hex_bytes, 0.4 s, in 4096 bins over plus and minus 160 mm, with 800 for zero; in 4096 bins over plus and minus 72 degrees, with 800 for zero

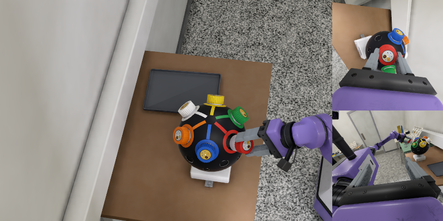R 436 1140 1285, -14 13 -98, -98 12 15, 94. L 99 1319 705, -80 58 17, -49 -79 38, 46. Base. Camera 1585, -7 85 53, 100 9 0

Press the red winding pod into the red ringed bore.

80080080080080080000077580593F7F68068029CF800800800
